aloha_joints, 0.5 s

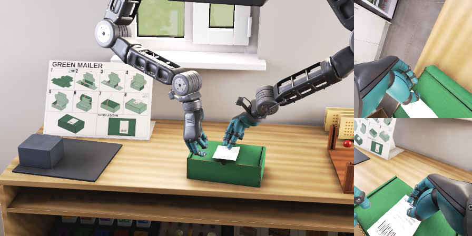R joints -26 45 -73 104 130 27 -84, -27 -57 96, -31 32 -90, 88 45 -15, 11, tips 15 33 124, 24 60 125, 6 59 124, -10 40 66. L joints -3 29 -111 104 -9 -58 -83, -120 8 115, 44 -38 -81, 88 -1 48, 21, tips 15 -29 124, 24 -65 125, 6 -65 125, -10 -40 66. Torso joints 694. Base. Camera -1631 -410 867, 88 30 -38, 32 -95 1
[-0.055, 0.505, -1.933, 1.816, -0.160, -1.013, -1.451, 0.22, 0.015, -0.029, 0.124, 0.024, -0.065, 0.125, 0.006, -0.065, 0.125, -0.010, -0.040, 0.066, -0.447, 0.777, -1.277, 1.822, 2.274, 0.470, -1.463, 0.12, 0.015, 0.033, 0.124, 0.024, 0.060, 0.125, 0.006, 0.059, 0.124, -0.010, 0.040, 0.066, 0.694, 0.000, 0.000, 0.000]

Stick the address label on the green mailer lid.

[-0.001, 0.545, -1.920, 1.783, -0.090, -0.921, -1.482, 0.23, 0.015, -0.029, 0.125, 0.023, -0.065, 0.125, 0.007, -0.064, 0.125, -0.010, -0.040, 0.066, -0.440, 0.767, -1.276, 1.800, 2.279, 0.462, -1.462, 0.24, 0.015, 0.033, 0.124, 0.024, 0.060, 0.125, 0.007, 0.082, 0.131, -0.010, 0.040, 0.066, 0.694, 0.000, 0.000, 0.000]
